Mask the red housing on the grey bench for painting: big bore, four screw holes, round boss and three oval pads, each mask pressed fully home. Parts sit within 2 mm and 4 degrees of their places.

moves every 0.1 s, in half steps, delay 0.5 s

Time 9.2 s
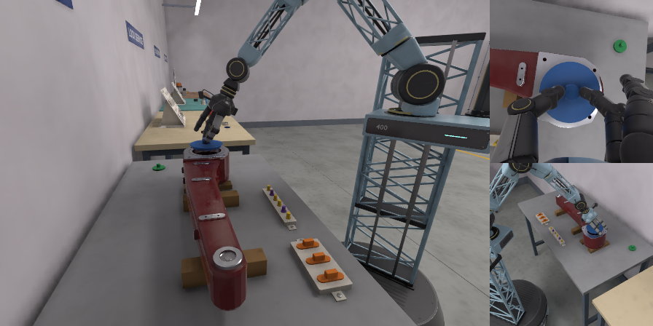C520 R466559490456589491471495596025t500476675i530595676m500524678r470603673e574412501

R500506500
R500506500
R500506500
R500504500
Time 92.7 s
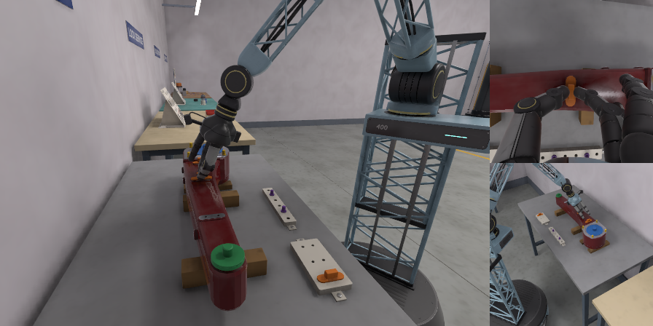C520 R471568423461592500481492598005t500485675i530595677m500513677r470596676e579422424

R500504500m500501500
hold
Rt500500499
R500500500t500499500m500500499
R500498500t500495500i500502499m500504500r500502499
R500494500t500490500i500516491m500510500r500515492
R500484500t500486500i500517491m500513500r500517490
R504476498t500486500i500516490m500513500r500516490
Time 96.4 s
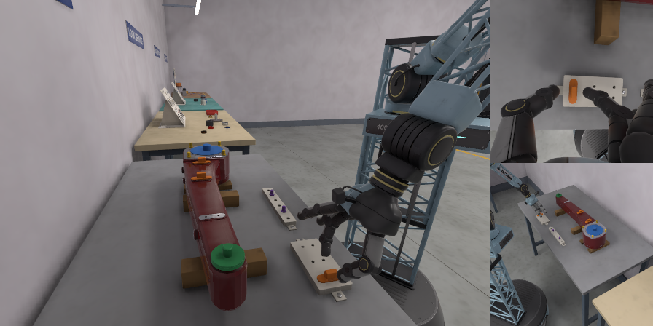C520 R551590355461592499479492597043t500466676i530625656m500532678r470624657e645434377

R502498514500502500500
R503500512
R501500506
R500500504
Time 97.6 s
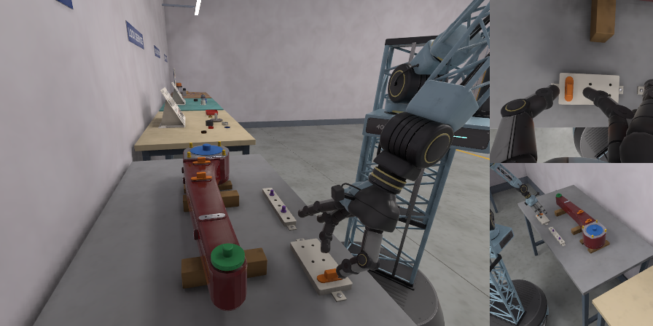C520 R552590358461592499480492598043t500466676i530625656m500532678r470624657e644433378

R500514500t500505500m500496500
R500508500t500505500m500496500
Rt500505500m500496500
Rt500505500m500496500
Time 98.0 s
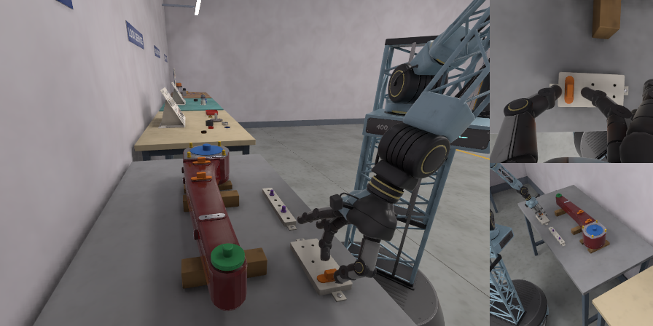C520 R552596358461592499480492598033t500471676i530625656m500527678r470624657e641436376

Rt500505500m500496500
Rt500505500m500496500
Rt500504500m500496500
Rt500505500m500496500
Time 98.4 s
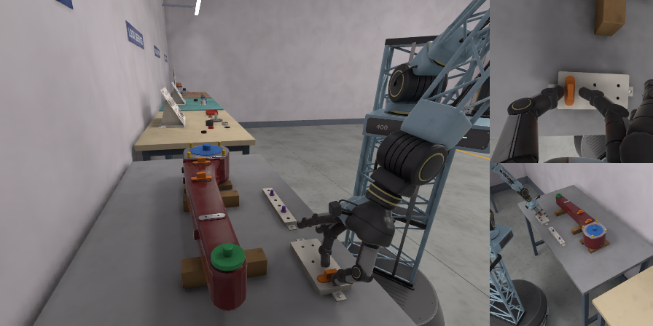C520 R552598358461592499480492598022t500477676i530625656m500523678r470624657e639438375

Rt500505500m500496500
R500500500t500499500m500496500
Rt500507497i500497503m500489496r500498502
Rt500516492i500494505m500476488r500493506
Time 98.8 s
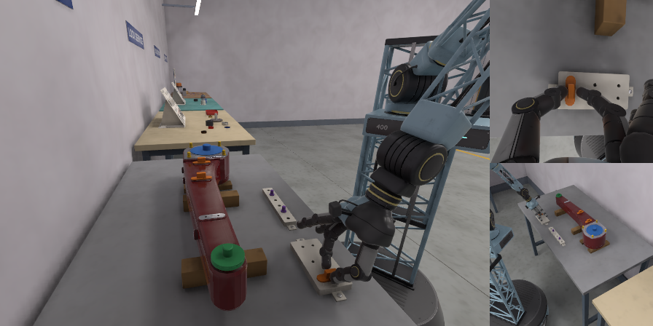C520 R552598358461592499480492598013t500482676i530625656m500518678r470624657e639438375

Rt500524488i500493506m500468482
Ri500492506r500492506
Ri500492506r500492506
Ri500492506m500469483r500492506
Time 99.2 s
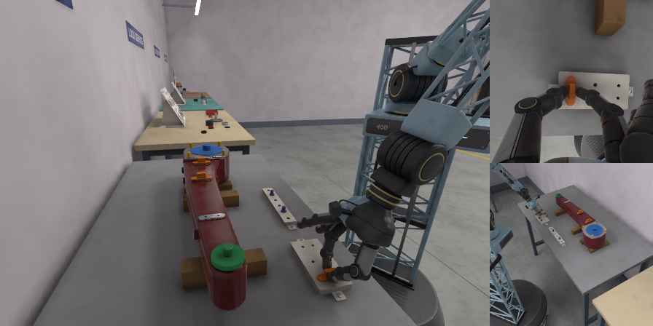C520 R552598358461592499480492598009t500483676i530624657m500515678r470624657e639438375

Ri500492505r500492505
Ri500492505r500492505
Ri500492505r500492505
R500498500i500492505r500492505
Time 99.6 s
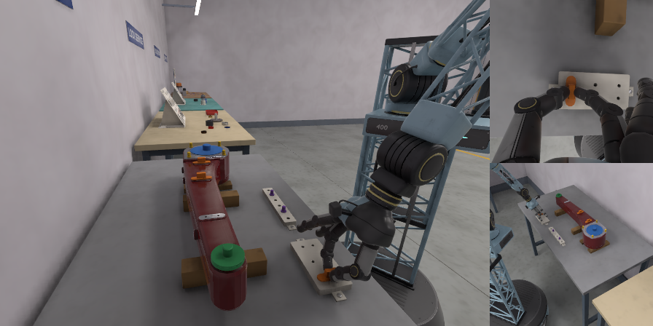C520 R552598358461592499480492598005t500485675i530616664m500514677r470615665e639438375

R500488500i500492505r500492504
R498474502i500492504r500495502
R487458505r500497501
R471446509r500496502
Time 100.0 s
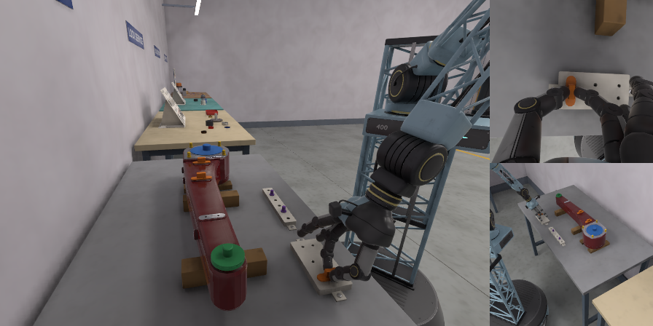C520 R552598358461592499480492598005t500485675i530606670m500514677r470606671e639438375

R442442515i500498501
R419440522
R408442525e448474530
R406442525e448476530
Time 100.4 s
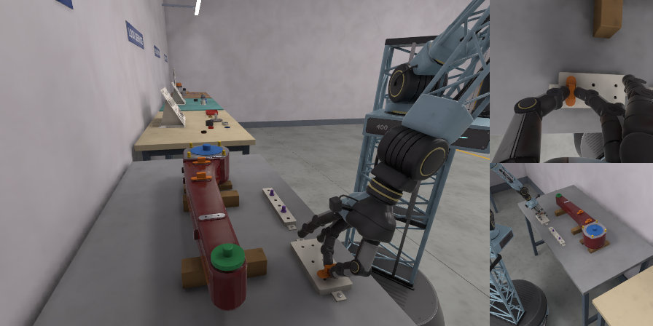C520 R551593358461592499479492598005t500485675i530597675m500514677r470598675e641435377

R408440525e450478528
R408442525e452482527
R404444525500500502500e451488526
R404450525
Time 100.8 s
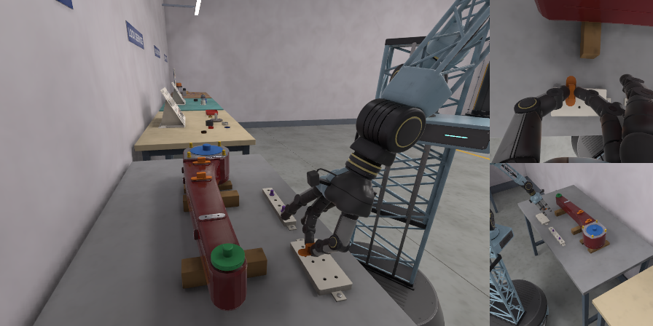C520 R536581362461592499480492598005t500485675i530595676m500514677r470595677e634429383

R408462525
R415474524
R436488516
R461496509
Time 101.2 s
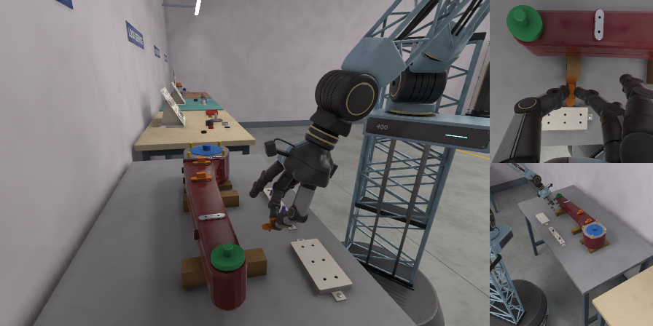C520 R516568368461592499480492598005t500485675i530595676m500514677r470595677e624425388

R485498504
R496498502
hold
R500500500
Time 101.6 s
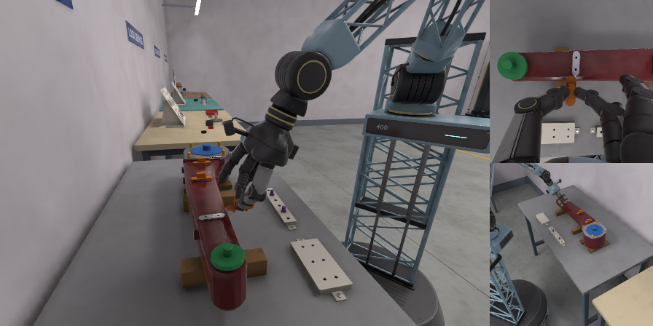C520 R498563372461592499480492598005t500485675i530595676m500514677r470595677e613426392

R498500500
R490502499
R480504498
R464508496
R454510494
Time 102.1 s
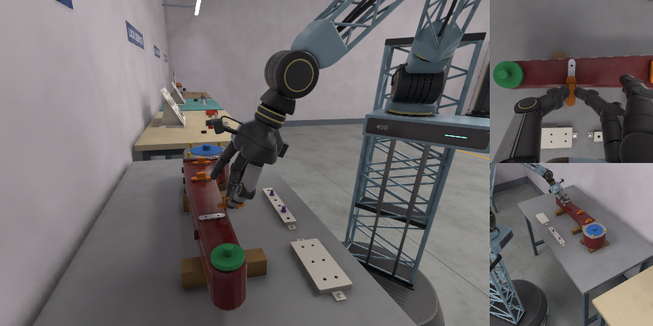C520 R496563373461592499480492598005t500485675i530595676m500514677r470595677e611426392

R458510495
R470506494
R486504498
R496506500
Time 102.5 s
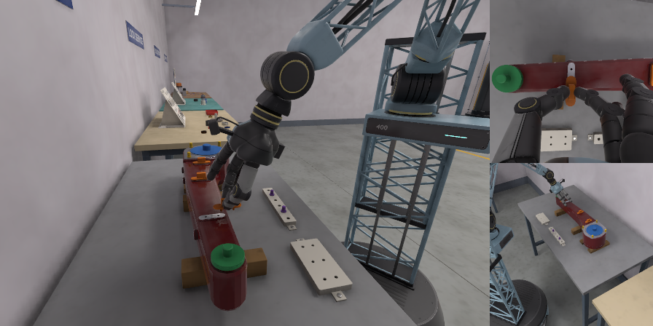C520 R492563372461592499480492598005t500485675i530595676m500514677r470595677e608429392

R500506500
R502504500
R502504500
R500504500
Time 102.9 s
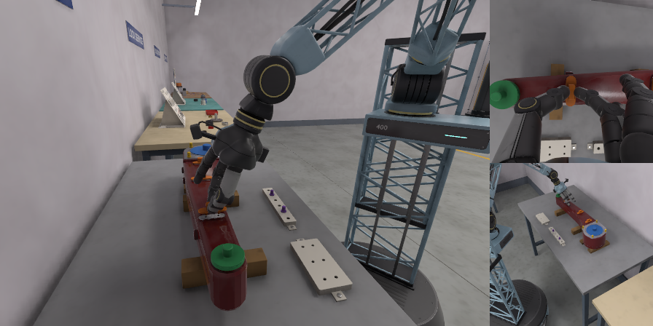C520 R486565371461592499480492598005t500485675i530595676m500514677r470595677e603433391

R500508500
R500508500
R500510500
R500510500
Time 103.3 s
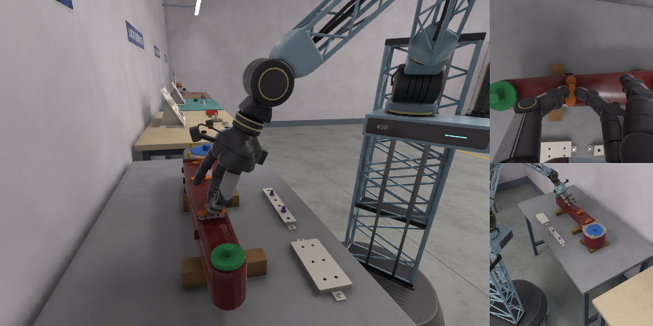C520 R486566371461592499480492598005t500485675i530595676m500514677r470595677e603433391

R500510500
R500510502
hold
hold
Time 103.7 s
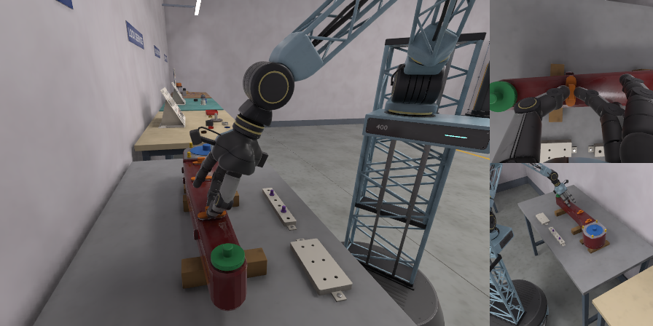C520 R486568371461592499480492598005t500485675i530595676m500514677r470595677e603434390

R500506502t500511495m500484493
R500504502t500500501m500499500
Rt500499500m500500501
R500504502m500501500
Rt500499499
Rm500500499
R500498502t500495500i500502499m500504500r500502499
R500496502t500489500i500515492m500510500r500516491
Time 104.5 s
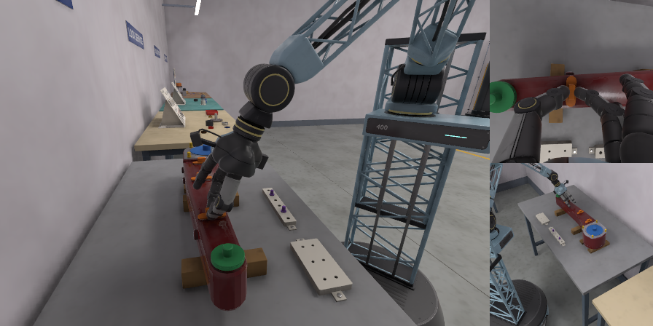C520 R486568371460592499480492598008t500484675i530595676m500515677r470595677e602434390

R500486500t500483500i500520488m500513501r500519489
R500474500t500485500i500520487m500514501r500519488
R506454503t500489501i500516489m500511501r500515489
R517438510i500511491r500512491
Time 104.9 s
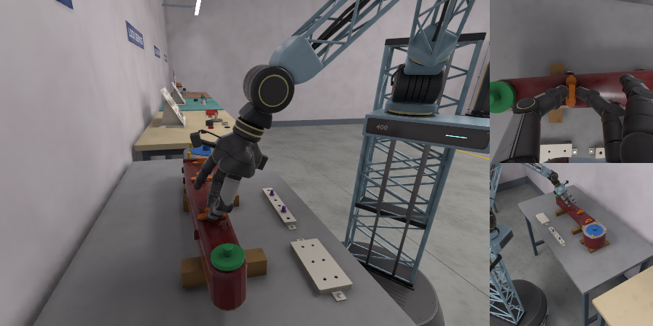C520 R486569371461592499480492598011t500482675i530595676m500516677r470595677e602434390

R541440525i500507494m500503500r500509493
R563452542
R577462550t500499500
R578466552i500501499
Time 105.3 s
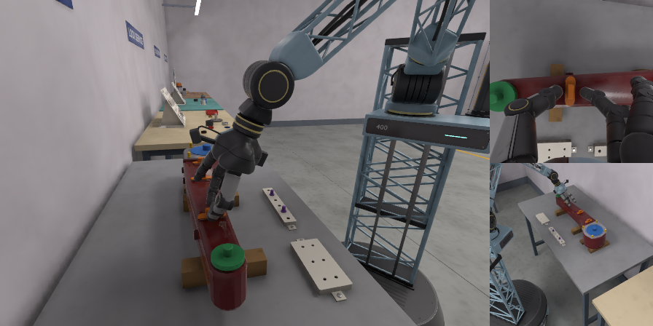C520 R486565372461592499480492598039t500468675i530615665m500530678r470614666e604431392

R575472549
R563478542
R545486530
R526492517
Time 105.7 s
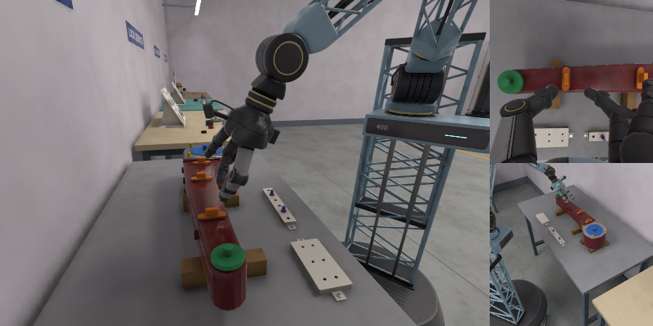C520 R496554378460592499479493598047t500464676i530623658m500534678r470624658e615419398

R511496507
hold
hold
hold
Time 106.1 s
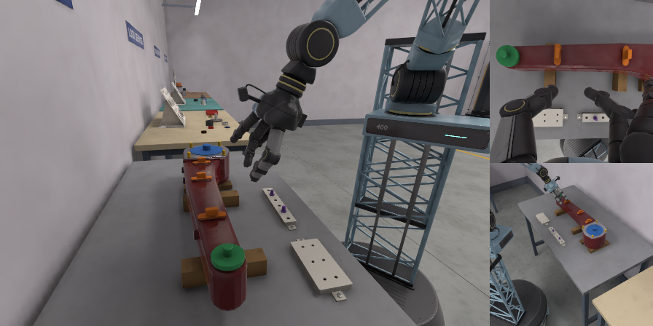C520 R511548387460592498479493598048t500463676i530624657m500534678r470624657e625409406

hold
hold
hold
hold
